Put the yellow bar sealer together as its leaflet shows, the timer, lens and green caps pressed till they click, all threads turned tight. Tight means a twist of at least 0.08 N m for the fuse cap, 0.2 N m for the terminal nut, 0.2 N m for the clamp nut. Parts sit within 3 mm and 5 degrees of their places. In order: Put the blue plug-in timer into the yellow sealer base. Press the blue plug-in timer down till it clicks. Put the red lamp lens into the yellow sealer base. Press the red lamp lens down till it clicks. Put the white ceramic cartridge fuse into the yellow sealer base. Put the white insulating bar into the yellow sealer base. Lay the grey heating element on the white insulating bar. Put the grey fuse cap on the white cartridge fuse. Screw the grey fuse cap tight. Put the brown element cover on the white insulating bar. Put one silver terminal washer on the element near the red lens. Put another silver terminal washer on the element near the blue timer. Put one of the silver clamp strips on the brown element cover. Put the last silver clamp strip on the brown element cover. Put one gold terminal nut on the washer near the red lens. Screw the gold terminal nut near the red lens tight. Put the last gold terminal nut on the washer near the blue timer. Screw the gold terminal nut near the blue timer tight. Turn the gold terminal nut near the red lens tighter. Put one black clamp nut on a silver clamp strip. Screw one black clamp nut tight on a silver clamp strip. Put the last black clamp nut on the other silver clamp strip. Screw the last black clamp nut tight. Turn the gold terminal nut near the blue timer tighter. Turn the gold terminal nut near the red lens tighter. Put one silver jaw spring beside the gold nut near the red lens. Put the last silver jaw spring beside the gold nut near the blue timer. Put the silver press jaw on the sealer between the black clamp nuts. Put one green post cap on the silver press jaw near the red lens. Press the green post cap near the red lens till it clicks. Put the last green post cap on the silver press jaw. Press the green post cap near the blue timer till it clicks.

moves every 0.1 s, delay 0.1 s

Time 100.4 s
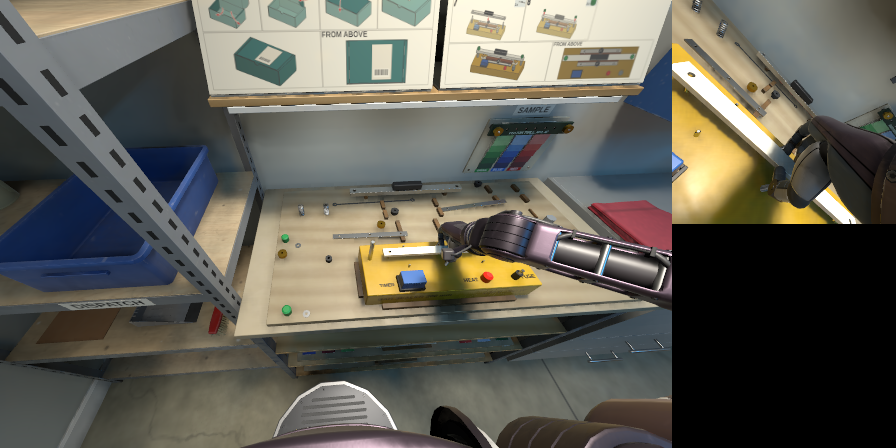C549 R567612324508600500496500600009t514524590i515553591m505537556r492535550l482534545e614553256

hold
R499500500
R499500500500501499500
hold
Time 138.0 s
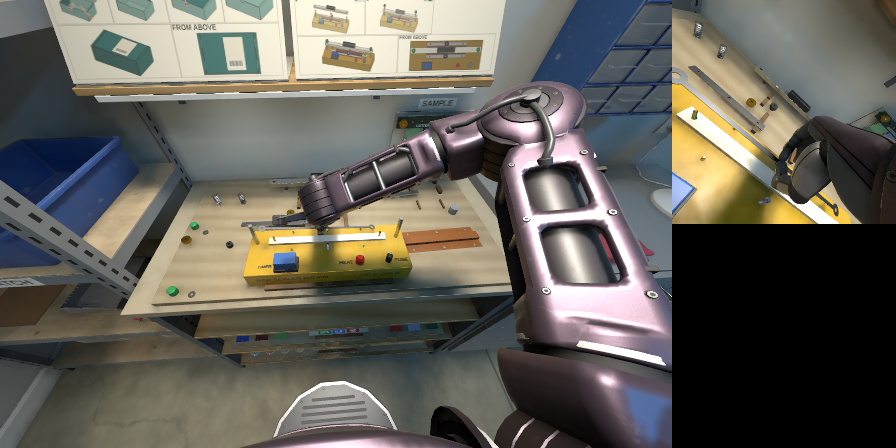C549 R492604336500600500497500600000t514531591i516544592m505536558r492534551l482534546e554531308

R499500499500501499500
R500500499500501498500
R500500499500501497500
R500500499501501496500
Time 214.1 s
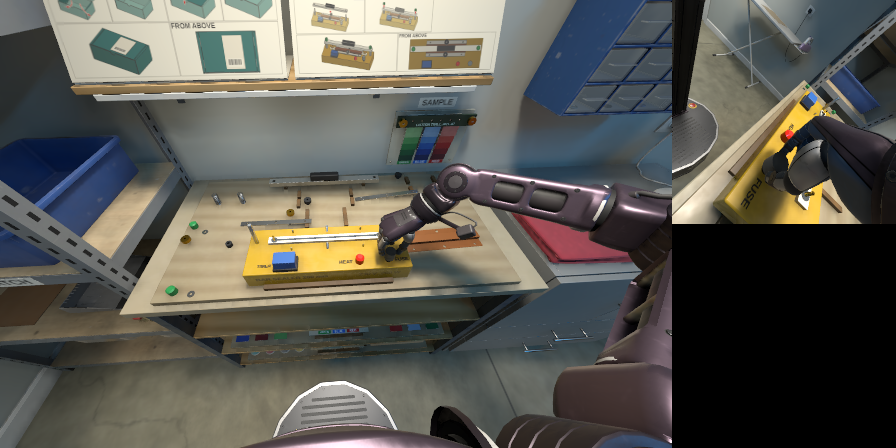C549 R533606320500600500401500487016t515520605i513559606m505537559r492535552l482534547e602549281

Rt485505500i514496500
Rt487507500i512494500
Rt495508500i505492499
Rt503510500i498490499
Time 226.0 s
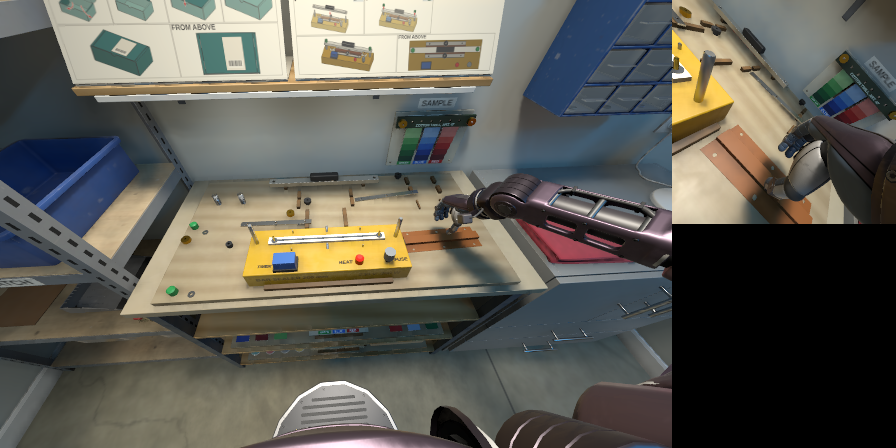C549 R575612345500600500483500599037t513515604i517564605m503563605r490565602l477566592e611550265

R510510506501509500500
R504504502
hold
R499499500
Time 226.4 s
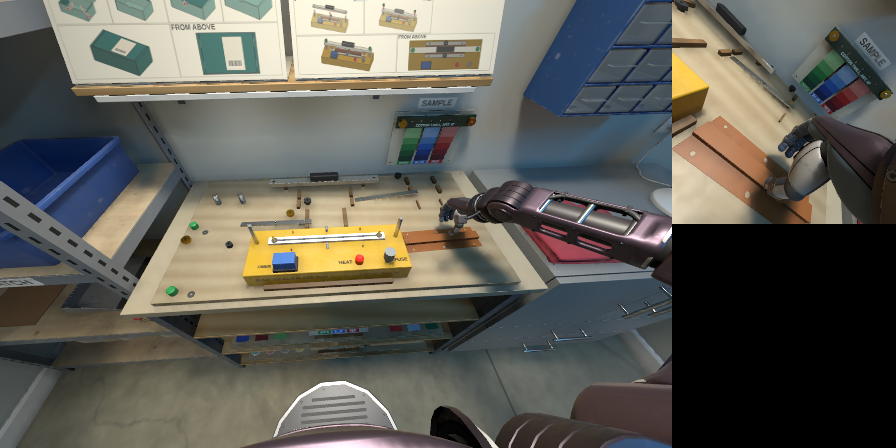C549 R578615347500600501491499600037t513515604i517564605m503563605r490565602l477566592e610551266

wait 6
R499507499
R498515499
R498522498
R498523499
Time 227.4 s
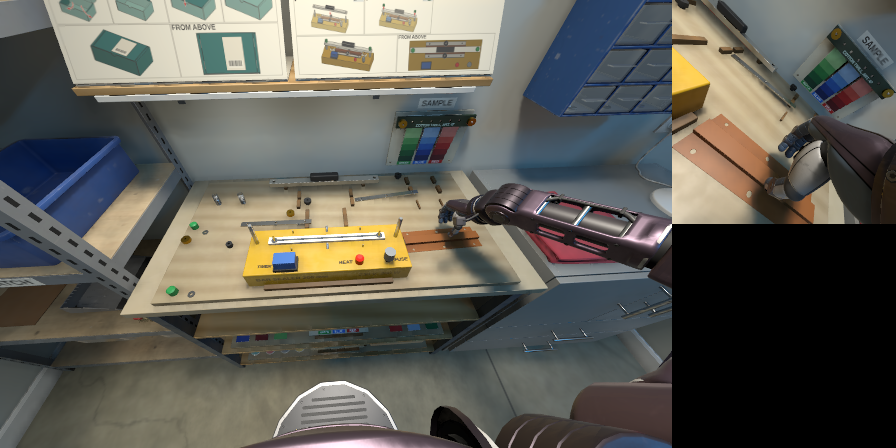C549 R578618347500600501491499600037t513515604i517564605m503563605r490565602l477566592e610552268

R499519499499500500500
R499514499
R499509499
R499507499
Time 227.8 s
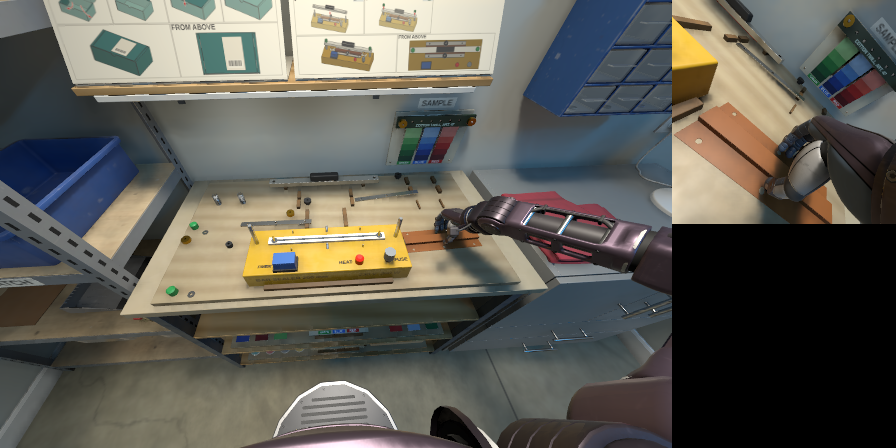C549 R577626346500600500490500600037t513515604i517564605m503563605r490565602l477566592e609554269

hold
hold
hold
R499500500500500499500t500505500i500495500m500495500r500495500l500496500
hold
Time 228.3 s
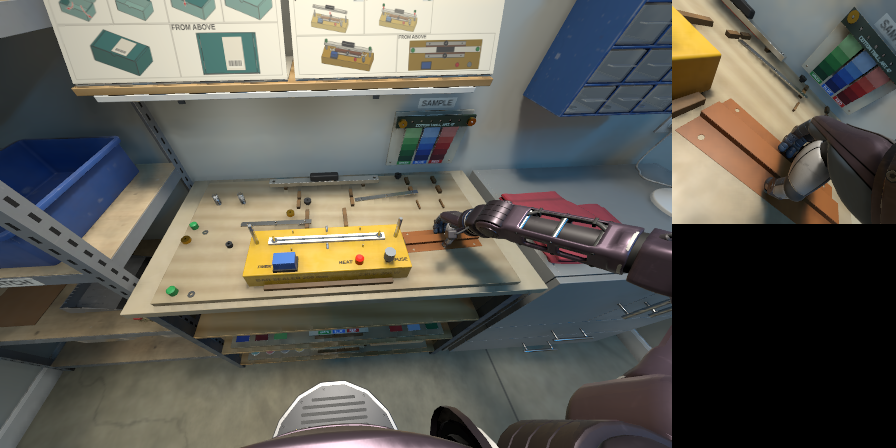C549 R578627346500600500490500600036t513515604i517564605m503563605r490564602l477566592e609554270

Ri500495500m500495500r500495500l500496500
Rt500504500i500494500m500495500r500495500l500495500
Rt500503500i500494500m500495500r500495500l500495500
Rt500503500i500494500m500495500r500495500l500495500
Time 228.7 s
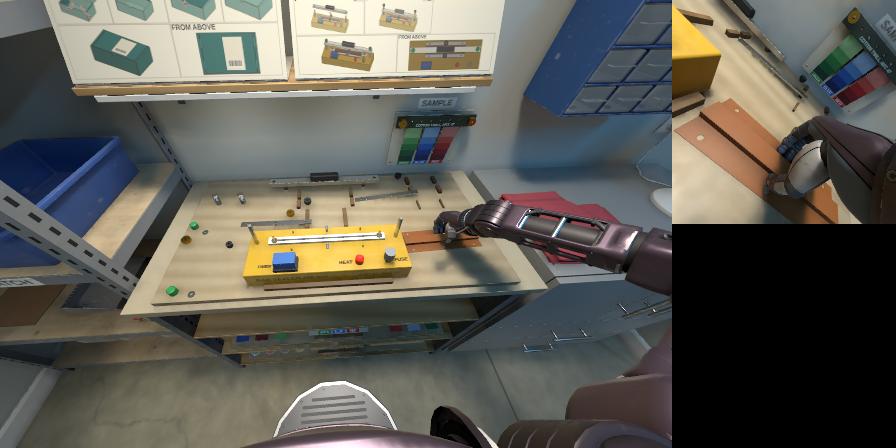C549 R578627347501600500490500600025t513520604i517558606m503557605r490558602l477560592e609554270

Rt500499500i500494500m500499500r500495500l500495500
Rt500501500i500497500r500494500l500493500
Rt500506499i500497499m500499500
Rt501510498m500498499r500499500
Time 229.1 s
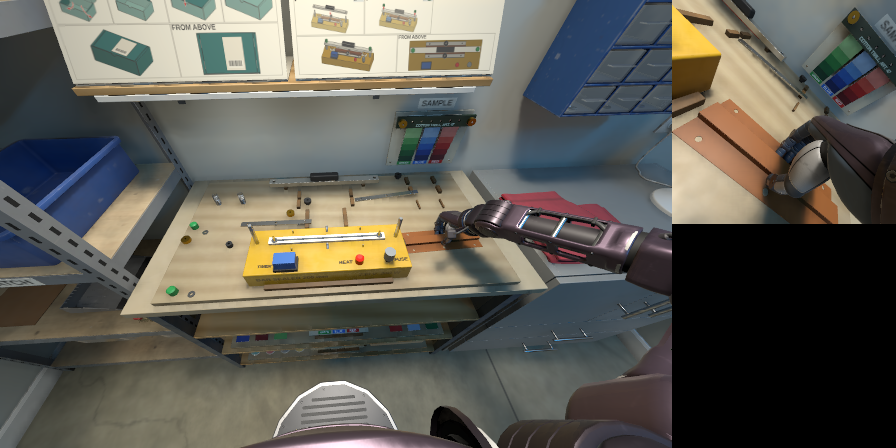C549 R578627347501600500490500600023t513519605i517553606m503555605r490553603l476553592e609554270

Rt501511498i500497499m500497499r500498499l500498500
hold
Rt500508499
R499498500r500498499
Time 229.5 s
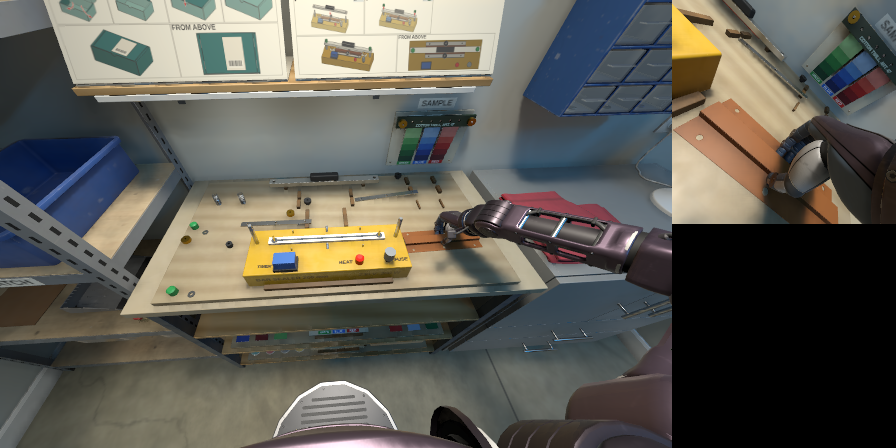C549 R578627346501600500490500600021t513520605i517554606m503554605r489553603l476550592e609554270

R499495500
R499491500
R499487499
R499480499
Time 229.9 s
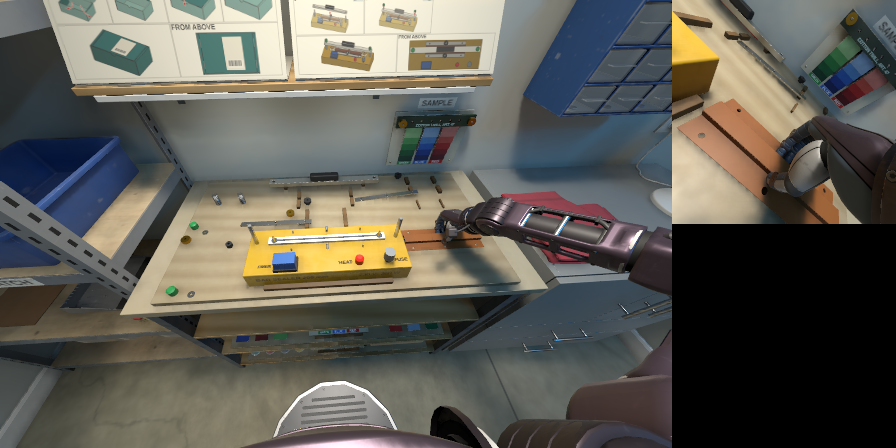C549 R578624346501600500490501600021t513520605i517554606m503554605r489553602l476550592e609553269

R498470499
R497459499
R494451499e503484491
R490448497e502483494
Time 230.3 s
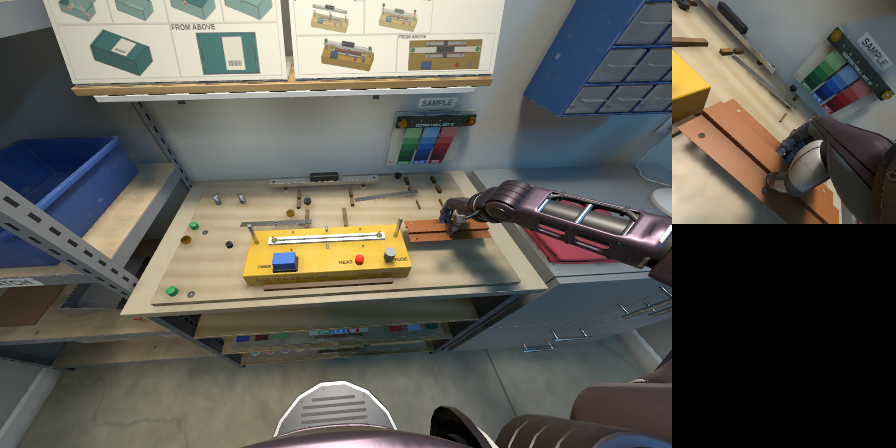C549 R577610346501600500490500600021t513520605i517554606m503554605r489553602l476550592e610550266

R486446496
R479452494500501500500
R471463493
R467476492500501501500
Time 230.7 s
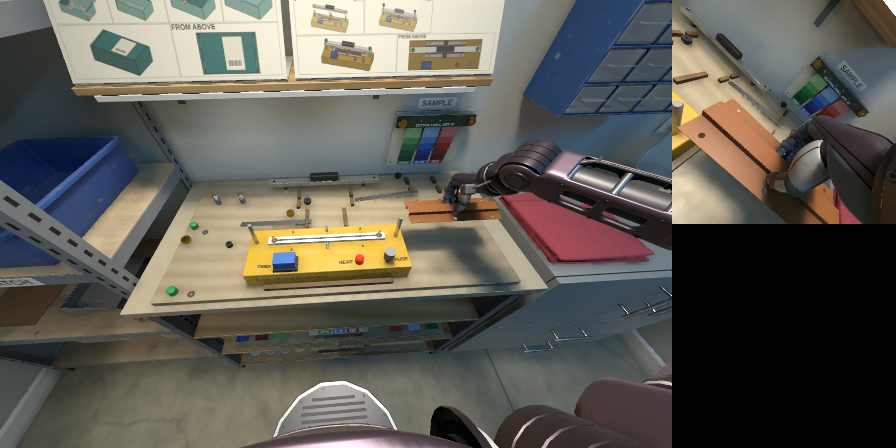C549 R569591344501600500491500600021t513520605i517554606m503554605r489553602l476550592e610544266

R469485492500501501500
R478492494
R489496497t499508498i500496499m500499500r500499500
hold
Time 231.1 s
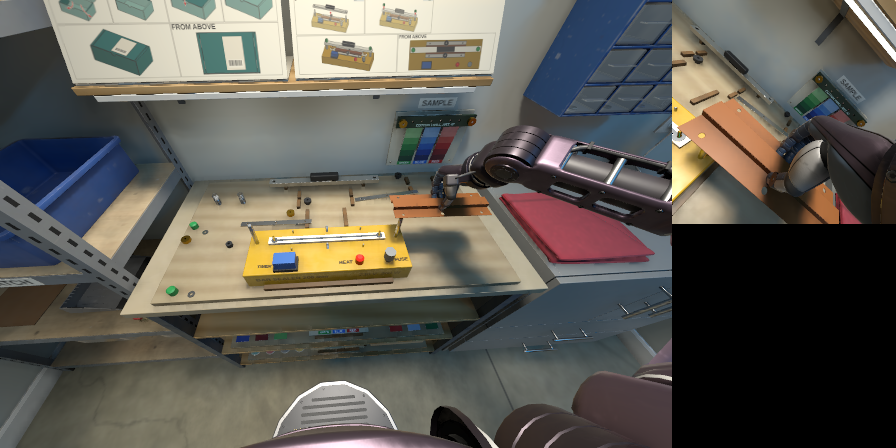C549 R561587342500600500492500600021t513520605i517554606m503554605r489553602l476550592e609542269

hold
B500501500
B500507500
R498499499 B500518500
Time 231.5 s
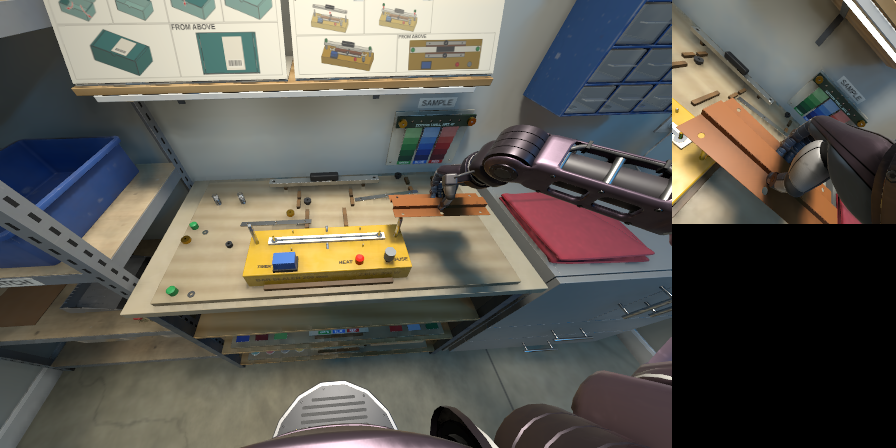C549 R561588342500600500492500600021t513521605i518554606m503554605r489553603l476550592e608542269

B499533500
R494498499500500499500 B499546500
B499555500
B499562499
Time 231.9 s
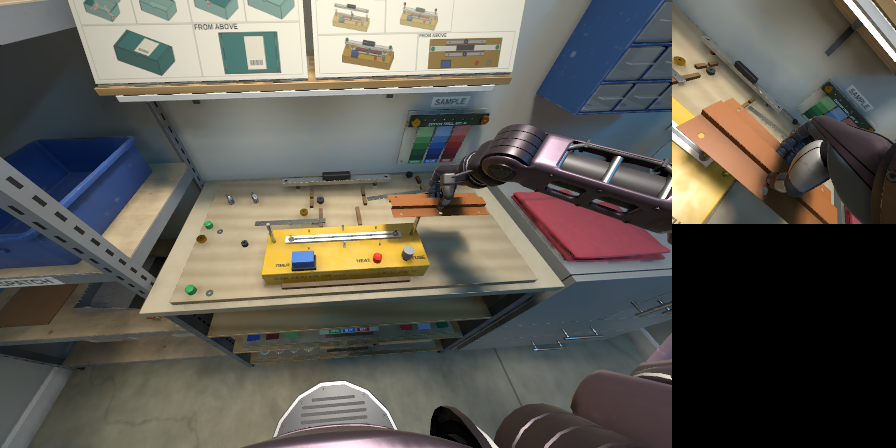C549 R560587342500600500492500600021t513521605i518554606m503554605r489553603l476550592e607542269

B499565499
B499566499
B499562500
B499556500
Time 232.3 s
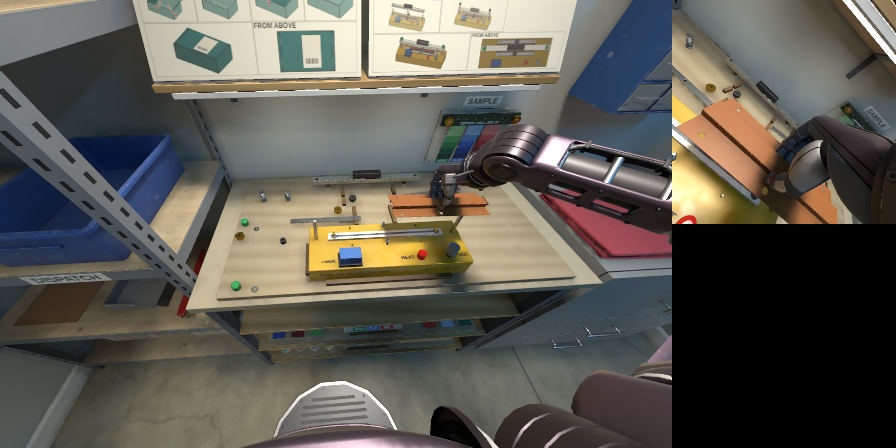C549 R561587342500600500492500600021t513521605i518554606m503554605r489553603l476550592e609542269

Rt498508498r501497499 B499548500
B499537500
B500524500
B500510500
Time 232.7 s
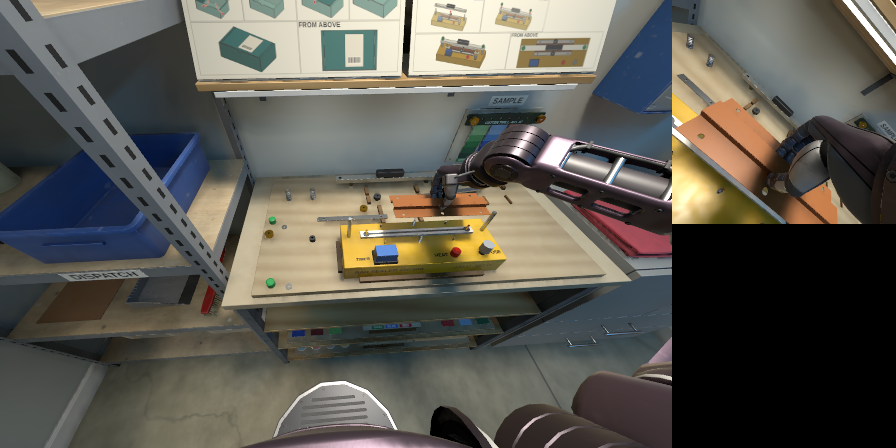C549 R561587342500600500492500600021t512521605i518554606m503554605r490553603l476550592e610542269

hold
hold
hold
hold
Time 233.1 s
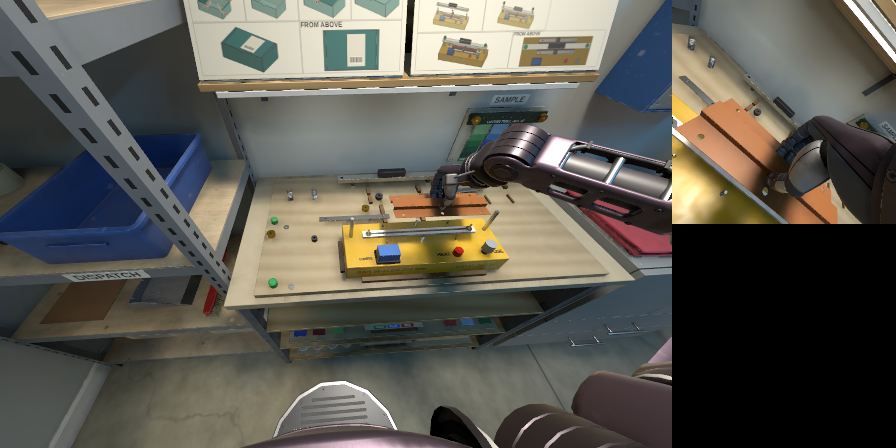C549 R561588342500600500492500600021t512521605i518554606m503554605r490553603l476550592e608542269

hold
hold
Rt500508498r500498499
hold
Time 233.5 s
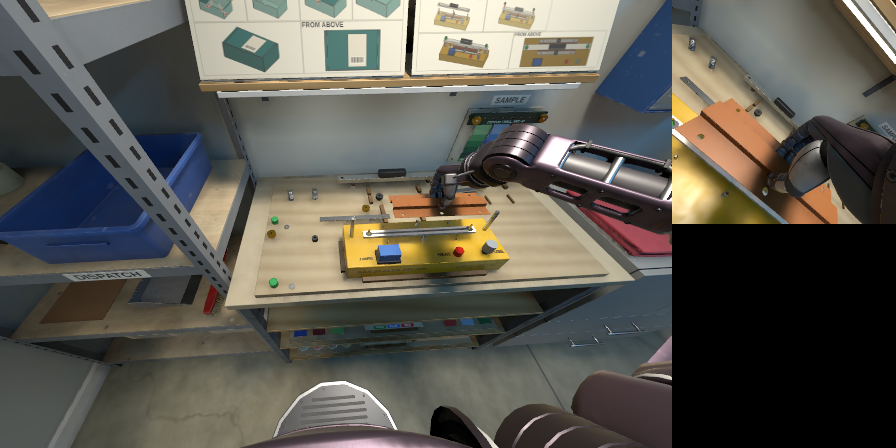C549 R561587342500600500492500600021t512521605i518554606m503554605r490553603l476550592e608542269

hold
hold
R496507498
R492516497
R488526496500501500500
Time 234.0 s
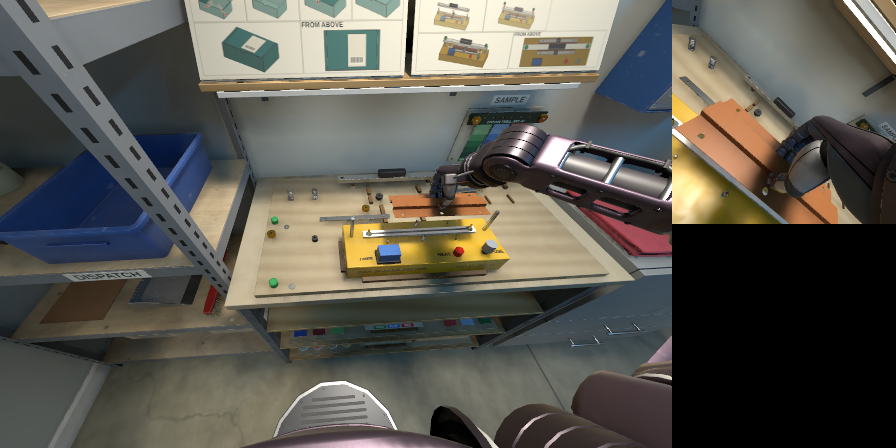C549 R560589342500600500492500600021t512521604i518554606m503554605r490553602l476550592e608543270

R485531496
R486529496
R489523497
R494512498
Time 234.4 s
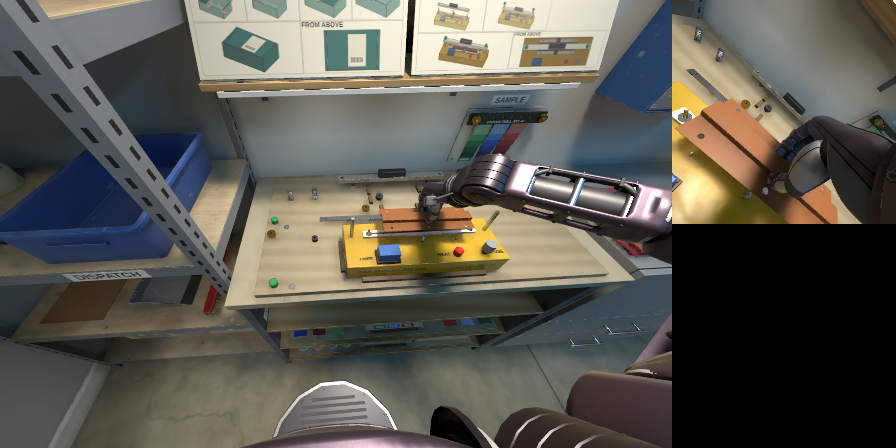C549 R555600341500600500493500600021t512521604i518554606m503554605r490553602l476550592e607546273

R497504498
hold
hold
hold
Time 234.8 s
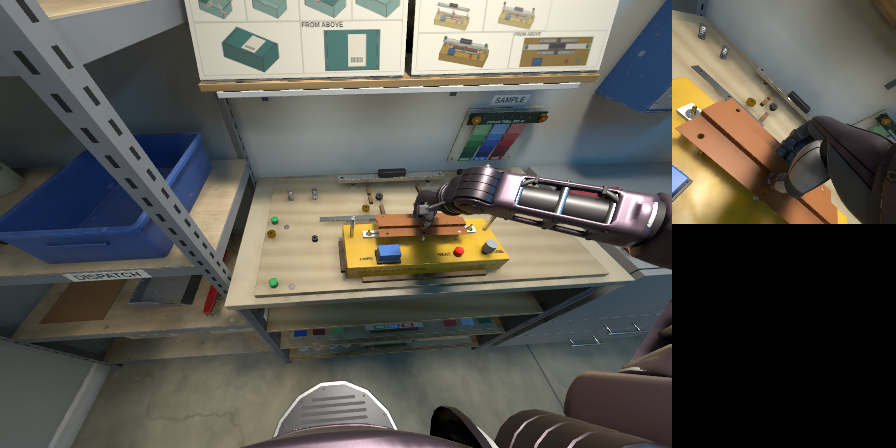C549 R554602340500600500493500600021t512521604i518554606m503554605r490553602l476550592e606546273

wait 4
R500502500500500499500
R501504500500500498500
R502505500500499497500
R502505500500499496500
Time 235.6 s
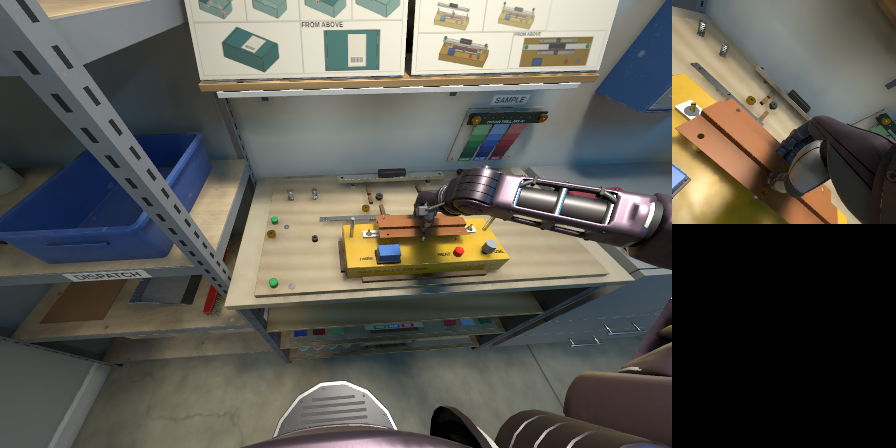C549 R555604341502600500493500600021t512521604i518554606m503554605r490553602l476550592e606547274

R501505500500499496500
R501505500t501508499
R500503500500500498500
R500501500501500499500
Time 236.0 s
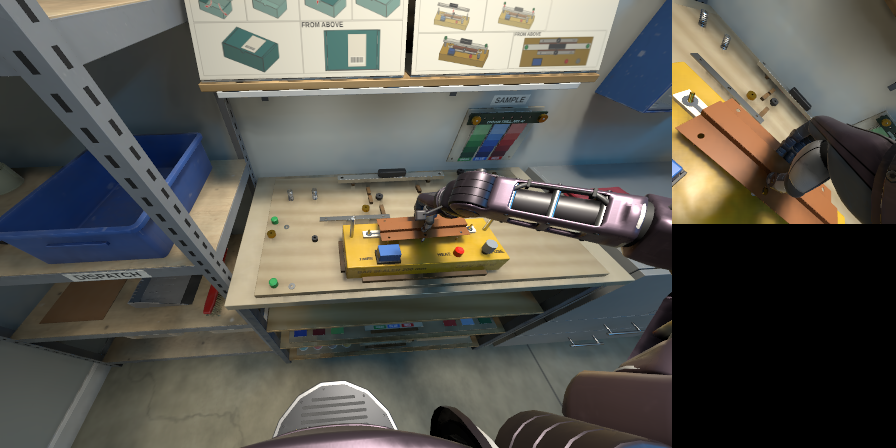C549 R556606341506600500492501600021t513521605i518554606m503554605r490553602l476550592e606547274

hold
hold
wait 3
R498500499500499500500
R498501498500498500500
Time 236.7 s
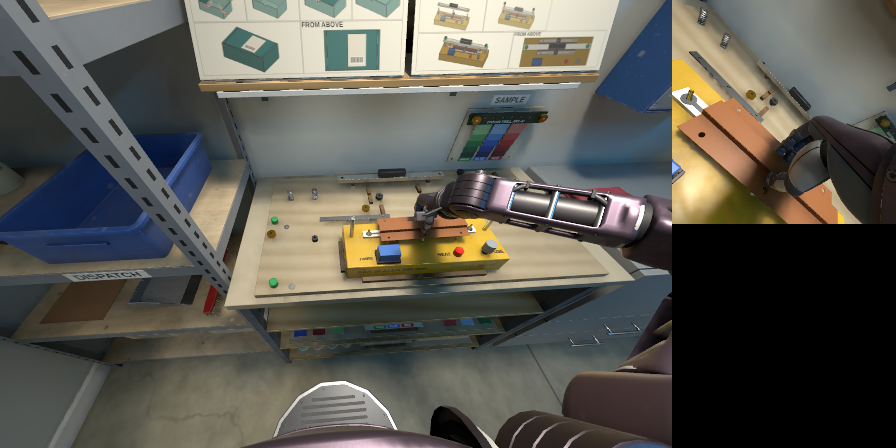C549 R556606341506600501492500600021t513521605i518554606m503554605r490553602l476550592e606547274

R498502498499498500500
R499502498
R499503499
R499503499t499508498m500498499r500499500
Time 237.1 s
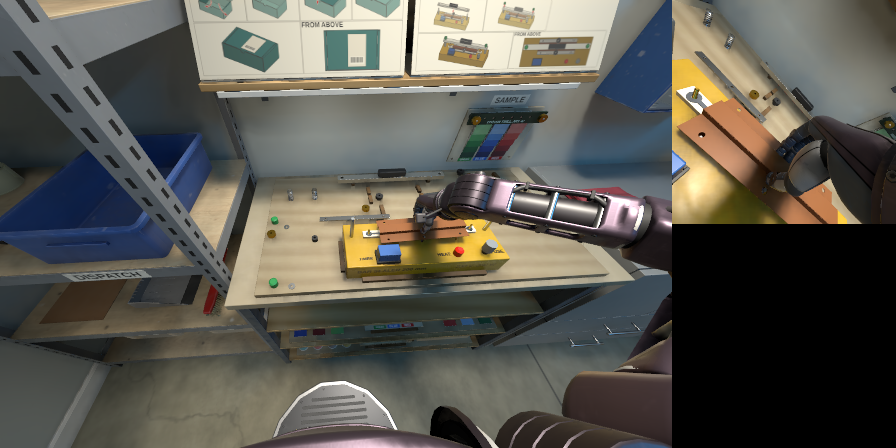C549 R556607341506600500490501599021t513521605i518554606m503554605r490553602l476550592e606548274

R499503500
R499503499
R499503499
R499503499
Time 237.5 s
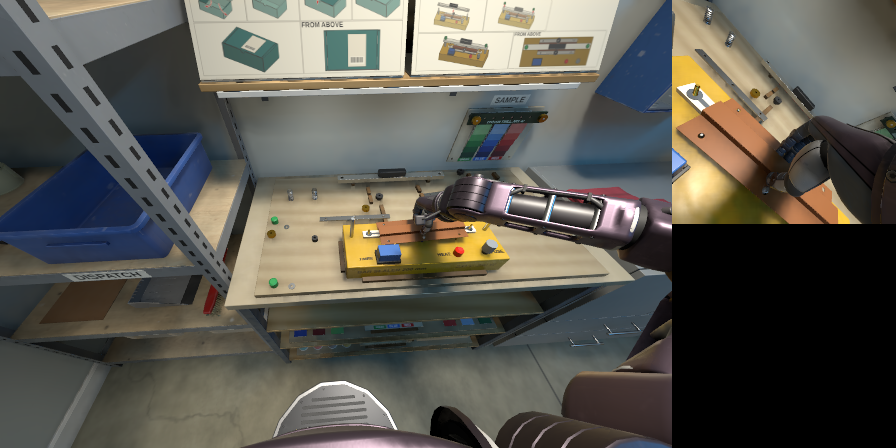C549 R556608341506600500490501599021t513521605i518554606m503554605r490554603l476550592e606548275

R499503500
R499503500
R499503499
R499499499
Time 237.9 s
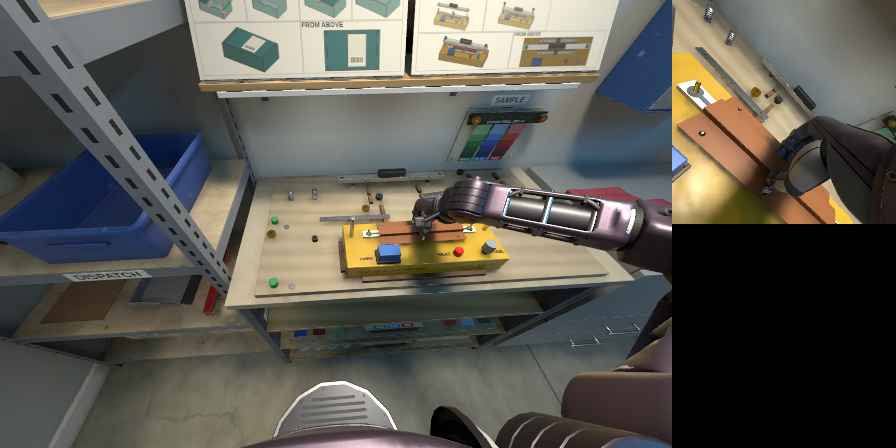C549 R556610341506600500490501599021t513521605i518554606m503554605r490553603l476550592e606549275

hold
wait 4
Rt499505499i500497499m500499500
Rt500501500i500499500m500499500r500499500
Rt500498500i500502500m500502500r500502500l500502500
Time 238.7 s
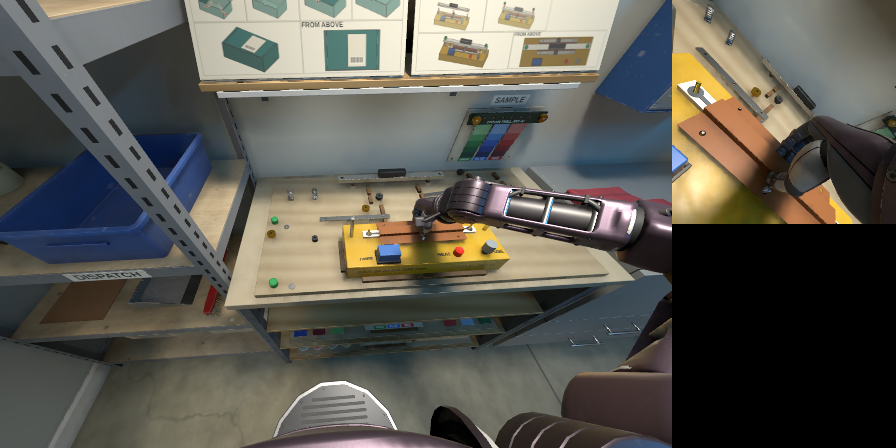C549 R556609341506600500490501599021t513521605i518555606m503554605r490553603l476550592e606549275

Rt500496500i500504500m500504500r500504500l500504500
Rt500494500i500508500m500507500r500509500l500510500
Ri500506500m500508500r500507500l500510500
Rt499494500m501508500l500509500
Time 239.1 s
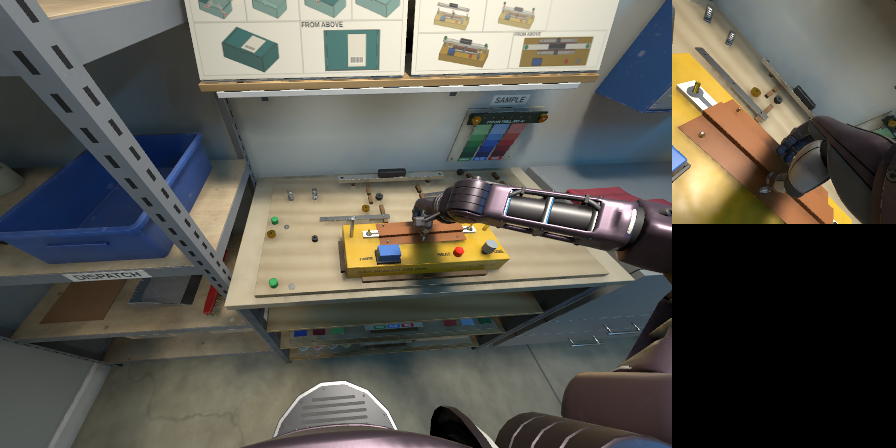C549 R556609341506600500490501600027t514520604i518561606m503558605r490561603l476558592e606549275

Rt499493500i500500499l501505500
Rm501507501
Rt498492501
R498499499t498491501
R498498499m501506502
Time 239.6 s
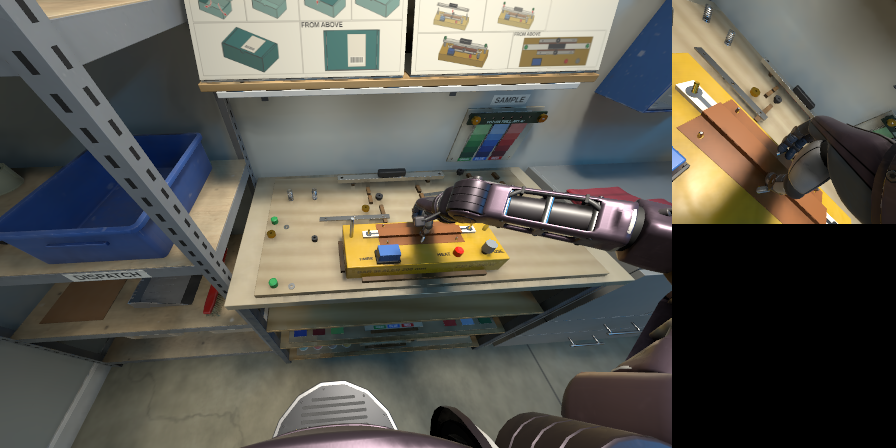C549 R556609341506600500490501600029t514519604i518561605m503561604r490562603l477563592e606549275

R498495499t497491500m501506502
R498492499t497490500
R498489498
R498486498t500499500m500501500
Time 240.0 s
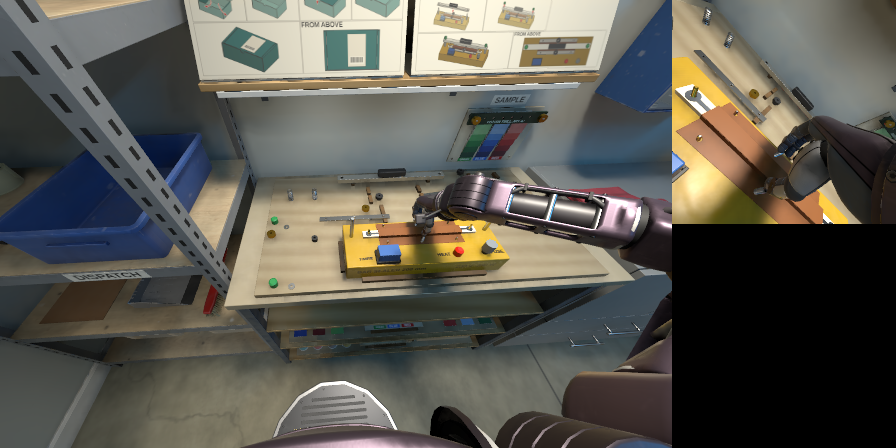C549 R556606341506600500490501600040t511511604i518561605m504566606r490562603l477563592e606548274

R499486499t501510499i500498500m500496499
R499491500t502512499
R500497500t501501500i500501500m500499499
Rt501503500i500498500m500498500
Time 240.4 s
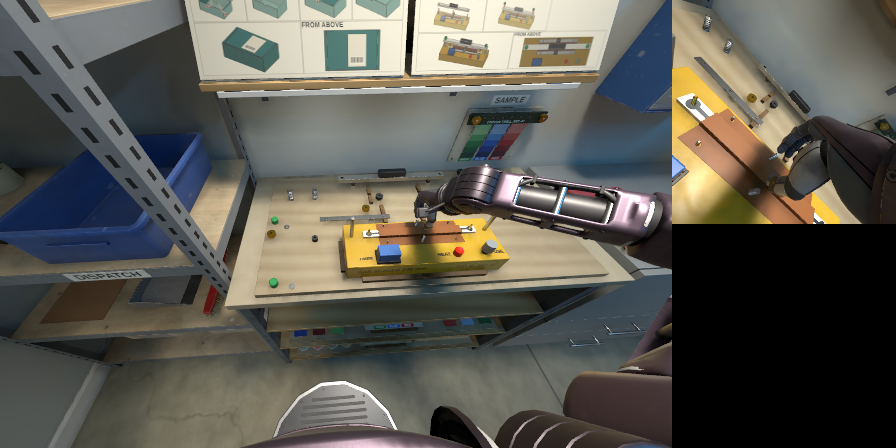C549 R556603341506600500490501599031t513519604i518560605m504563605r490562603l477563592e606547274

Rt500498501i500501500
hold
hold
Rt500499500
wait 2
Ri500501500
Rt500495501i499506502m500494497r500497498
Rt500487502i498515502m500482485r500484491l501491498
Rt500477500i496523499m501476468r501473474l505475486
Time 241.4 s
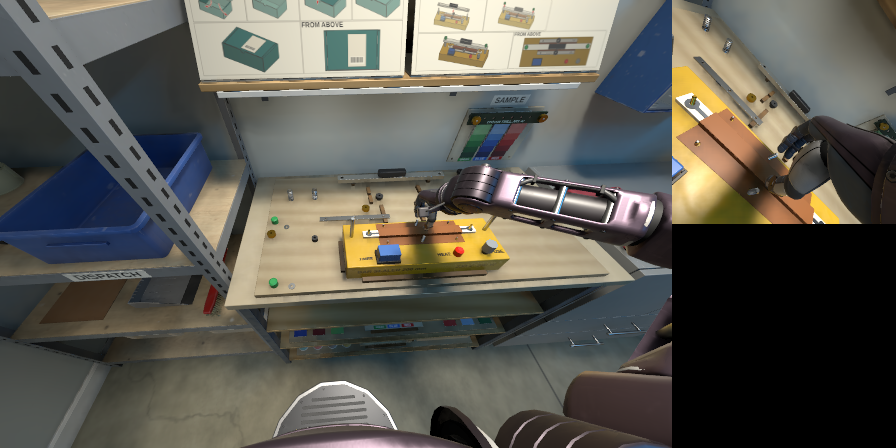C549 R556603341506600500490501599034t513515605i517565606m504558604r490560602l477563592e606547274

Rt500478498i496522497m501483467r502475460l505470470
Rt500484497i497514497m501493474r502487465l503480464
Rm501498489r500498478l501493472
Rm500499494r500502493l501500488
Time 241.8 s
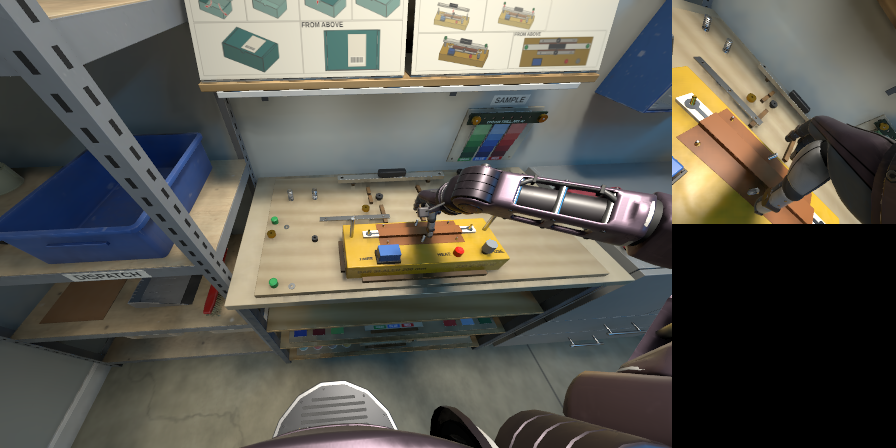C549 R556603341506600500490501599059t512492604i513589604m505537567r492533561l482532559e606547274

Rm500500496r500501497l500500495
R495499500t501506500i500493501l500500497
R486497502501499500500t501512497i500489497m500500499
R473495504500498500500t500516490i500489494r500500499
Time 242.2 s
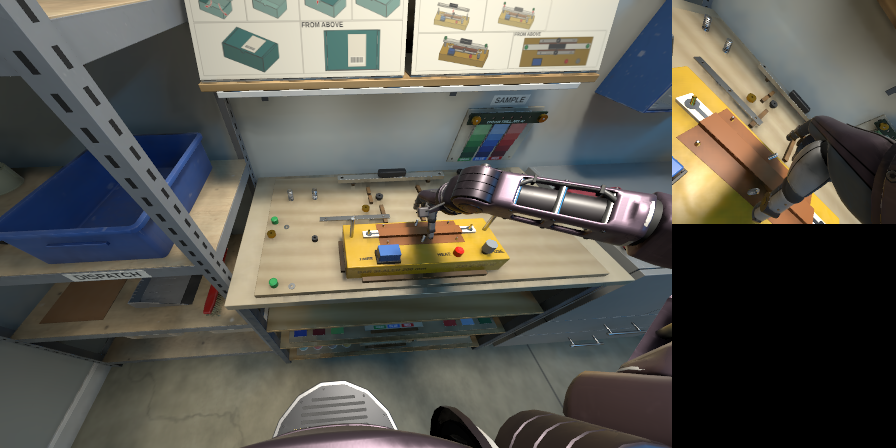C549 R555603341506600500490501599055t513493604i513585605m505537562r492534556l482532551e605546275

R459492507500497500500t500514487i500487486
R449491509500496500500t500511489i500489489e472489534
R445491510500496500500t501511494i501489493
R443490510500496500500t500510498i501490498
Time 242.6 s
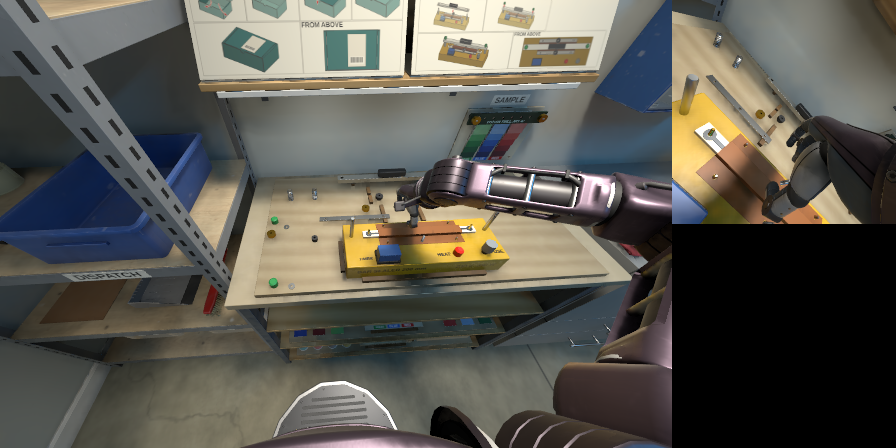C549 R539600344506600500485501599029t513511591i513568592m505536563r492534556l482532550e595543288

R444490510500497501500t499503499i500497499m500500499r500500499
R444491509501496501500t500499500i500498500r500499500
R444494509501496501500t500500501i500498500r500499500e457494527
R444499509500496501500r500500501
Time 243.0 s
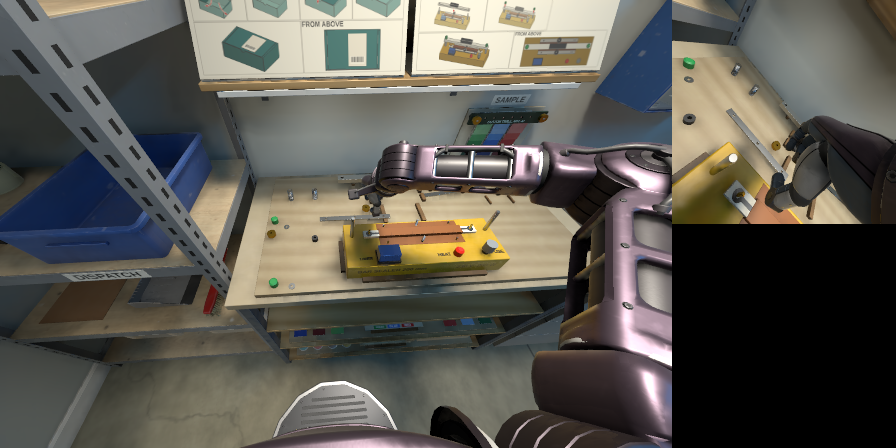C549 R517596348505600501481500598021t513516590i514562591m505536562r492534555l482532550e579541300

R445508510500497501500t500503500m500500501
R447516509500496501500t500501499i500498500r500501500
R449522509501496501500t500502499i500499500
R450525508501497501500i500498500m500500499e455516513
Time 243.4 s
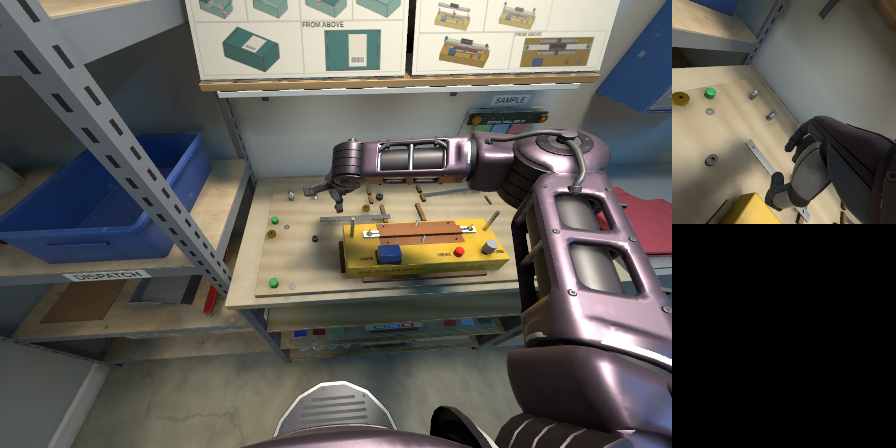C549 R496600353505600500476501597018t513518590i514559591m505536563r492534556l482532550e561544308

R451527508500497501500i500500501m500500499e454517510
R451527508500497501500m501500500e453520507
R453527508501497501500i500501500m500500501
R456525507501497501500
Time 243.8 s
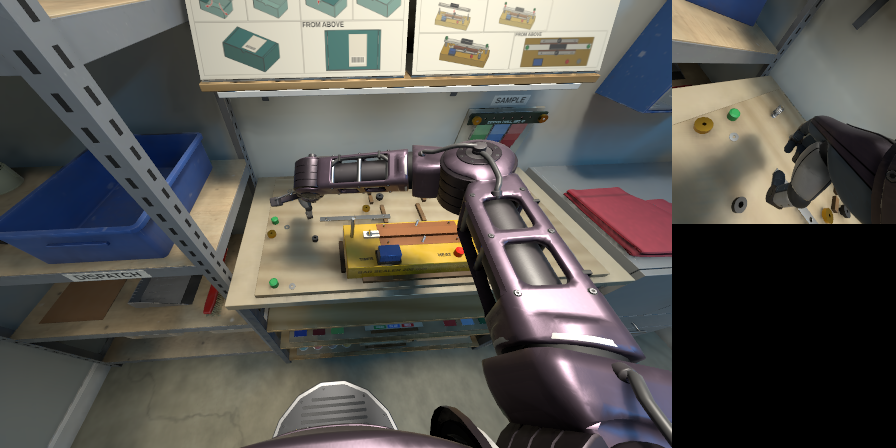C549 R477611357503600500472501596016t513519590i514559592m505536562r492534555l482532550e543552312

R464520506501497501500
R475513504
R488506502501499501500
hold
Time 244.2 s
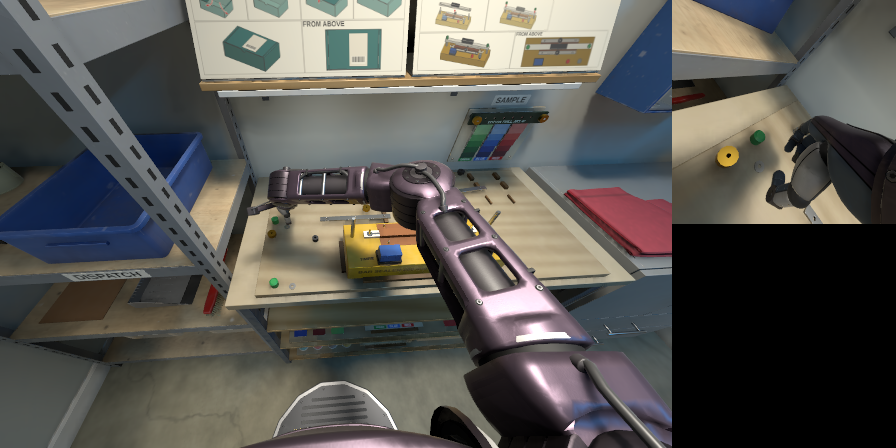C549 R464618359503600500469500595016t513519590i514559591m505536563r492534555l482532550e532558311

R501500500500500501500
R501500499500500501500
R500500499500500501500
R500500499500500501500
